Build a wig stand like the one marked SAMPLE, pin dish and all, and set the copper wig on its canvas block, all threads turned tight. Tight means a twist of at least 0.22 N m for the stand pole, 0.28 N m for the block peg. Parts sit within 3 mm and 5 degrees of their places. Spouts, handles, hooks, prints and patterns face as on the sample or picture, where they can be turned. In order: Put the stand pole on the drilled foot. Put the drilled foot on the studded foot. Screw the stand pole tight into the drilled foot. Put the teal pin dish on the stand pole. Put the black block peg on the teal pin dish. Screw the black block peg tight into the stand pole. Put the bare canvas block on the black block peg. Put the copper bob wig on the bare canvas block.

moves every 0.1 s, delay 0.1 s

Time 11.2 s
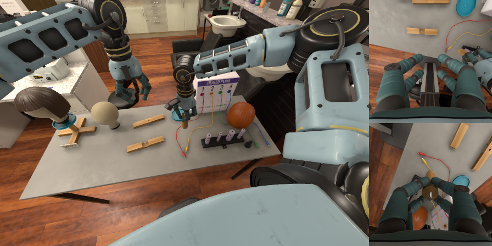C553 R503611343500600500432500574001t519492630i519509629m481508629r481490630e572530323 L460576338500600500592500538028t519522631i519478631m481478631r481522631e418532275

hold
hold
hold
hold
R503498501500501500500
R511495506500503500500
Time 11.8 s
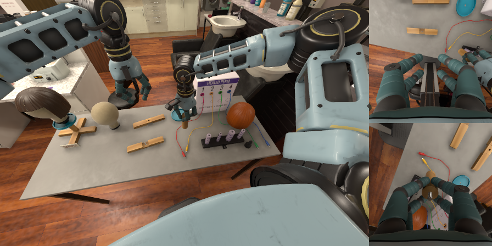C553 R503611343500600500433500574001t519492630i519509629m481508629r481490630e573530323 L460576338500600500592500538028t519522631i519478631m481478631r481522631e418531274

R523491513500505500500
R538486520500509500500e526495489 L500499499
R554481525500513500500e536493482
R569476526500517499500e545493475
R578475523500520499500e549497470
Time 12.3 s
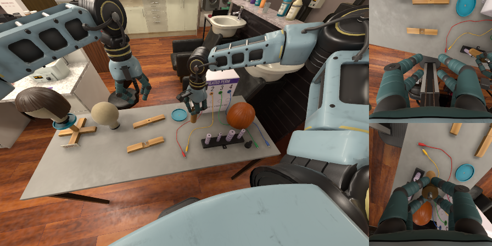C553 R520605352499600500443500582001t519492630i519509629m481508629r481490630e585528317 L460576338500600500592500538028t519522631i519478631m481478631r481522631e418531274

R582475516500522499500e550501466
R580479508500522499500e548506463
R575484499500522499500e545514463
R566492491500521499500e540520464
R555499485500519499500e534526468
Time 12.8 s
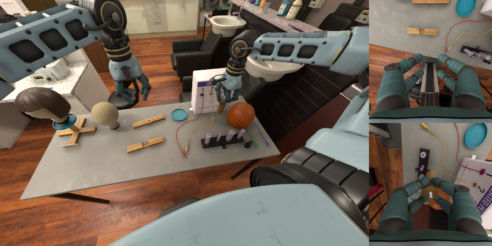C553 R552597356499600500471499596001t519492630i519509629m481508629r481491630e606533302 L460576338500600500592500538028t519522631i519478631m481478631r481522631e418532275

R541504481500515498500e528532473
R527507481499511498500e521537481
R515508483499508498500e513530488
R506510484e507511491
R500512481500504499500e505499490
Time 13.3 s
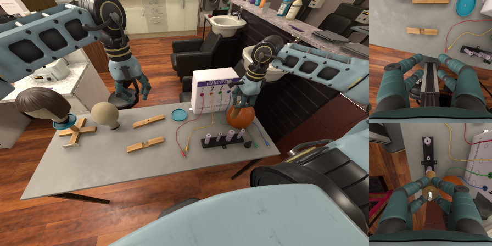C553 R563600350499600500487500599001t519492630i519509629m481508629r481491630e615546293 L460576338500600500592500538028t519522631i519478631m481478631r481522631e417532275

R495513479500503499500e503490491
R487514478500501500500e500493497
R480513479500498500500e499514505
R474511482500496500500e500539512
R471508485500495500500e497554516
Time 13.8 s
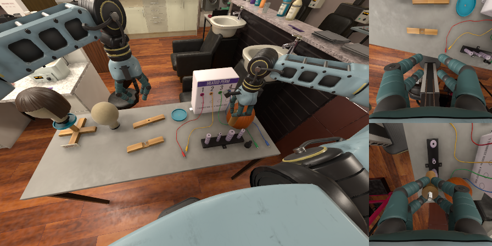C553 R558606342500600500488500599001t519492630i519509629m481508629r481491630e616547292 L460576338500600500592500538028t519522631i519478631m481478631r481522631e418532275

R471505487500494500500e491552518
R473502489500494500500e489540517
R476500490500494500500
R481499492500495500500
R488499494
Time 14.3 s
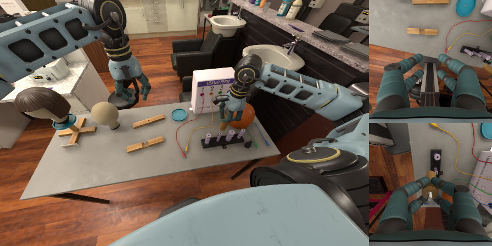C553 R548608338500600500480500598001t519492630i519509629m481508629r481491630e612563298 L460576338500600500592500538028t519522631i519478631m481478631r481522631e418531275

hold
R498499498
hold
hold
hold
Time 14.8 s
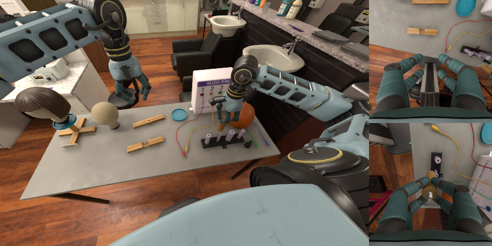C553 R546608338500600500478500598001t519492630i519509629m481508629r481491630e611564299 L460576338500600500592500538028t519522631i519478631m481478631r481522631e418532275

B503501498
B510505493
B521510485
B533516476
B542520470
B548522466
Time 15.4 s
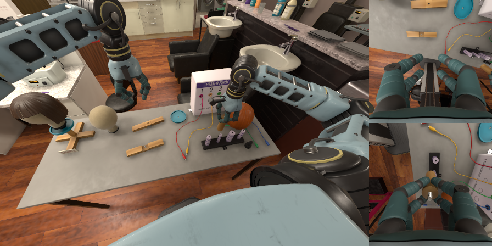C553 R545607338500600500478500598001t519492630i519509629m481508629r481491630e608565302 L459575339500600500592500538028t519522631i519478631m481478631r481522631e415532279

B551523464
B552523463
B550522464
B544520468
B536517475
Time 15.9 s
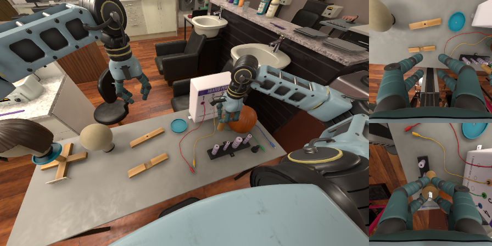C553 R546608338500600500478500598001t519492630i519509629m481508629r481491630e611564299 L460576338500600500592500538028t519522631i519478631m481478631r481522631e417531277

B525512482
B514507490
hold
hold
hold
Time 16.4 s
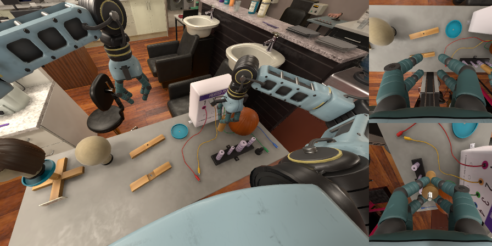C553 R547607337500600500478500598001t519492630i519509629m481508629r481491630e613563298 L461576337500600500592500538028t519522631i519478631m481478631r481522631e418531274

hold
hold
hold
hold
hold
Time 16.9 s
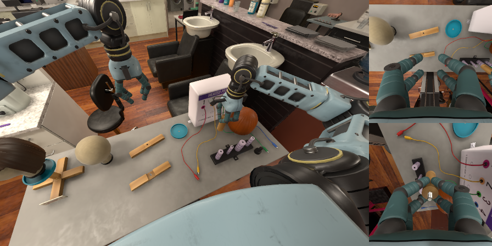C553 R546608338500600500478500598001t519492630i519509629m481508629r481491630e611564299 L460576338500600500592500538028t519522631i519478631m481478631r481522631e418532274

hold
hold
hold
hold
L497505498500497500500t500509500i500490500m500490500r500509500
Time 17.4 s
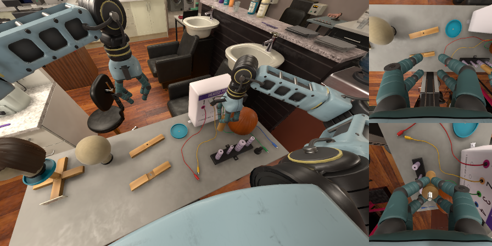C553 R546608338500600500478500598001t519492630i519509629m481508629r481491630e611564300 L460576338500600500592500538028t519522631i519478631m481478631r481522631e418532275

L496511497500493500500
L492524496500485500500t500508500m500492500
L488536495500478500500i500496500m500496500
L483550495500471500500r500502500
L481559494501466500500
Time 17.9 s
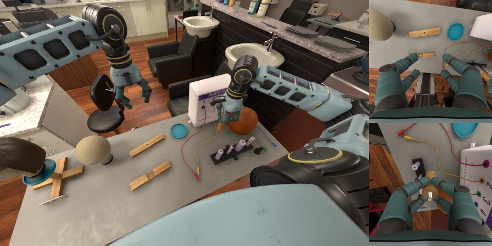C553 R546608338500600500478500598001t519492630i519509629m481508629r481491630e611564300 L457584337500600500584500554046t519531631i519469631m481469631r481531631e413536274

L479564493501462500500
L479566493500461500500
L479566493500461500500
L479566493500461500500
L479566493501461500500
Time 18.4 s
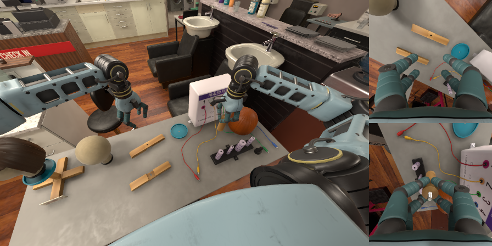C553 R546608338500600500478500598001t519492630i519509629m481508629r481491630e611564299 L449611335500600499544500590047t519531631i519469631m481469631r481531631e407547272

L479566493501460500500
L479565493501460500500
L479565493500461500500e499528499
L479565493500461500500e502529500
L479565494501462500500
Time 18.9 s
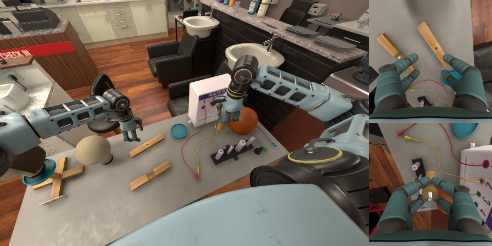C553 R546607338500600500478500598001t519492630i519509629m481508629r481491630e612564300 L441639333500600499488501599047t519531631i519469631m481469631r481531631e405558271

L481560494501464500500
L483552495501469500500
L487538495501477500500
L491525497501484501500
L495513497
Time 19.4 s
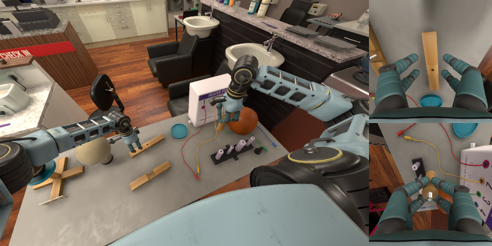C553 R546608338500600500478500598001t519492630i519509629m481508629r481491630e612564299 L434662332501600500445501584047t519531631i519469631m481469631r481531631e407569270

L498506498500496500500
hold
hold
hold
L500506498
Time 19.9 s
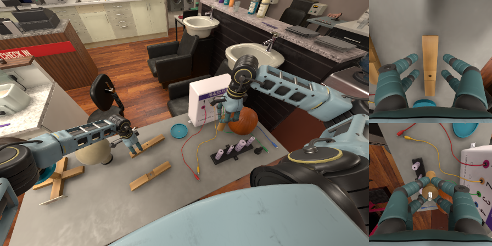C553 R546608338500600500478500598001t519492630i519509629m481508629r481491630e611564299 L433664331500600500441500581047t519531631i519469631m481469631r481531631e407570270

L500513498
L500523498
L500529498501500500500
L500527499
L500521498
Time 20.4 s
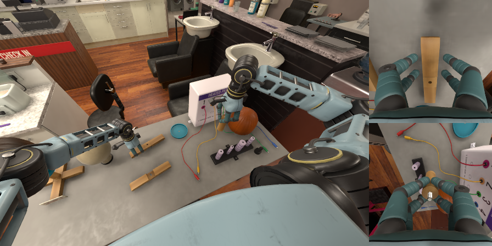C553 R546608338500600500478500598001t519492630i519509629m481508629r481491630e611564299 L433673331500600500441500581047t519531631i519469631m481469631r481531631e411576271

L500512498
hold
hold
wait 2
Lt500495500i500505500m500505500r500495500
hold
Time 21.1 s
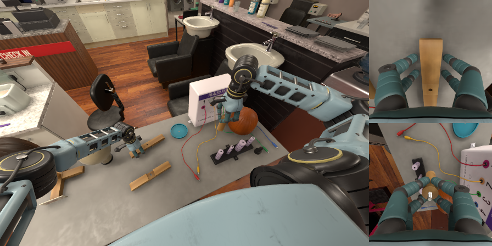C553 R546608338500600500478500598001t519492630i519509629m481508629r481491630e611564299 L433676331500600500441500581046t519531631i519469631m481469631r481531631e412578271

Lt500495500i500505500m500505500
Lt500495500i500505500m500505500r500495500
Lt500495500i500505500m500505500r500495500
Lt500495500i500505500m500505500r500495500
Lt500499500i500502500m500502500r500499500
Lt500491497i500514496m500514496r500487496
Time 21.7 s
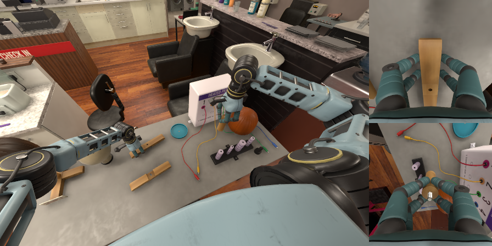C553 R546608338500600500478500598001t519492630i519509629m481508629r481491630e611564299 L433676331500600500441500581032t519524631i519475631m481476631r481524631e412578271

Lt500483494i500526490m500526490r500475491
Lt500478491i500533485m500533485r500468486
L500496499
L500490499
L501480497500501500500
L503469494500503500500
L504466491500511500500
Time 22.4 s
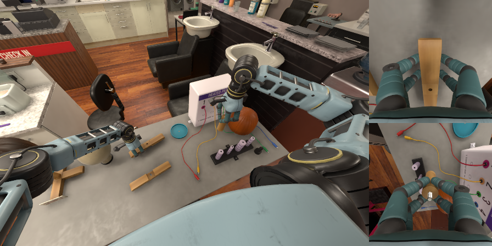C553 R546608338500600500478500598001t519492630i519509629m481508629r481491630e611564299 L434671331500600500442500581031t519522630i519476631m481476631r481523631e409574270

L506473490500525500500
L507483488500537500500
L508490487500544500500
L509493486500545500500
L510494484500546500500e494492497
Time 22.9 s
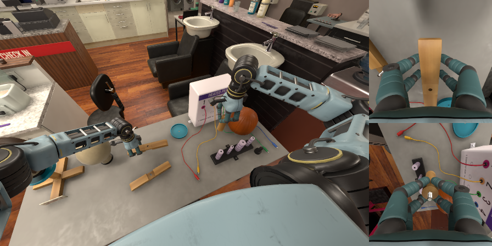C553 R546608338500600500478500598001t519492630i519509629m481508629r481491630e611564299 L437664326499600501486499599030t519522630i519476631m481476631r481523631e404569269

L510494483500546500500e496491500
L510494483500546500500
L510495482499545500500
L510495483499545500500
L510496482499545500500
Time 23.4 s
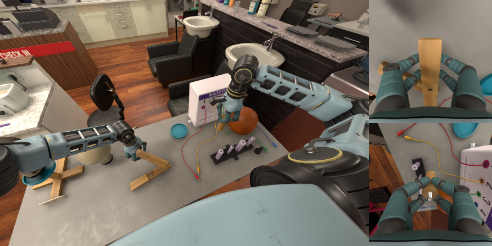C553 R546607338500600500478500598001t519492630i519509629m481508629r481491630e611564300 L441661320499600501550500586030t519522630i519476631m481476631r481523631e402565268

L510496483499546500500
L510496483500546500500
L510496483500546500500
L511496483499546499500
L511496483499546500500
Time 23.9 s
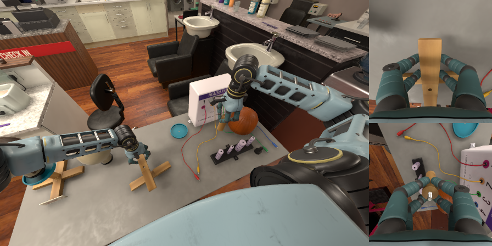C553 R546607338500600500478500598001t519492630i519509629m481508629r481491630e611564300 L446660313499600501593500537030t519522630i519476631m481476631r481523631e401563267

L511496483499546500500e501492502
L510497483500545500500e501492502
L510497483499545500500e501491502
L510497483499546500500
L511497482499546500500
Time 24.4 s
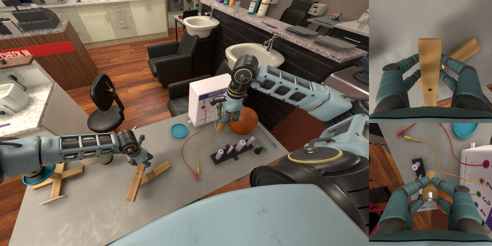C553 R546607338500600500478500598001t519492630i519509629m481508629r481491630e611564300 L450659307499600501596501471030t519522630i519476631m481476631r481523631e401559268

L511497482499546500500
L511497482499545500500
L510498483500546500500
L510498483500546500500
L510498483499546500500
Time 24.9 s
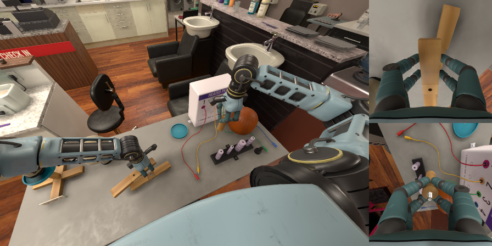C553 R546607338500600500478500598001t519492630i519509629m481508629r481491630e611564300 L455658300500600501557501418030t519522630i519476631m481476631r481523631e402557269

L510498483499545501500e501500501
L511498483499545501500e501502501
L511498482499546500500e504500503
L511499482499546500500
L511499482500546500500
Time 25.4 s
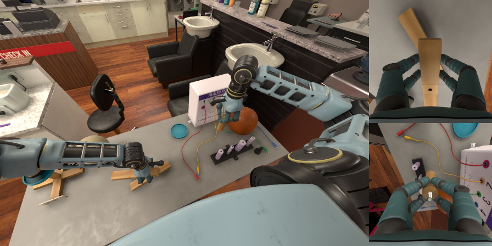C553 R546607338500600500478500598001t519492630i519509629m481508629r481491630e611564300 L459658293500600500494500400030t519522630i519476631m481476631r481523631e403557270

L511499483500545500500e505498504
L510499483500545501500e503504502
L509500484499545501500
L508502485500544501500
L507504487500541500500
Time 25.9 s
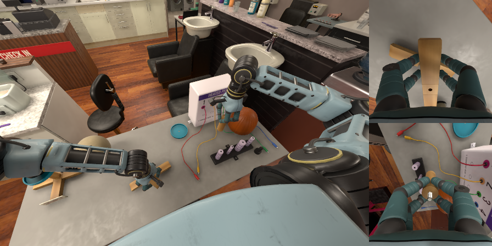C553 R546608338500600500478500598001t519492630i519509629m481508629r481491630e611564300 L464658287499600500434500424030t519522630i519476631m481476631r481523631e405557272

L507510489500531500500
L505518491500518500500
L503523493
L501522496500502500500t500481493i500533485m500532485
L500517497
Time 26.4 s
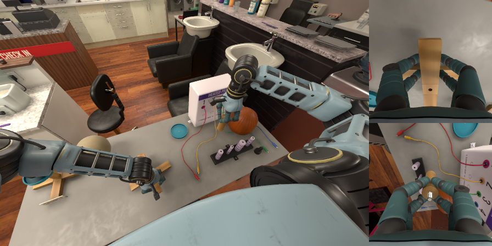C553 R546608338500600500478500598001t519492630i519509629m481508629r481491630e611565300 L466665284499600500416500446031t519522630i519476631m481476631r481523631e409561274

L500509498
hold
hold
hold
L499502499503501499500
L499506499505502498500
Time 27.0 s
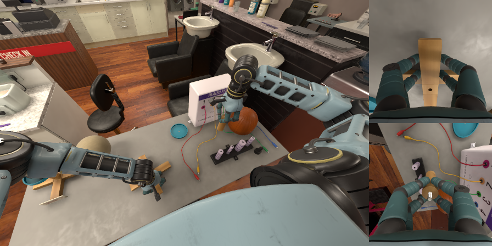C553 R546608338500600500478500598001t519492630i519509629m481508629r481491630e611564300 L466668284500600500416500446031t519522630i519476631m481476631r481523631e409562274

L499510499
L500512498503501498500
L500514499
L500514499
L499514499
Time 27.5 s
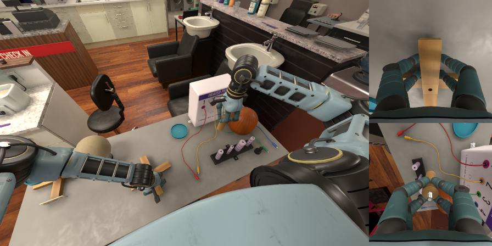C553 R546608338500600500478500598001t519492630i519509629m481508629r481491630e611564300 L466673284502600504415504447031t519522630i519476631m481476631r481523631e409566273

L499512499
hold
hold
hold
L500502499t500485495i500525490m500525490r500476490
L500500499500499500500t500495499i500509498m500509498r500492498
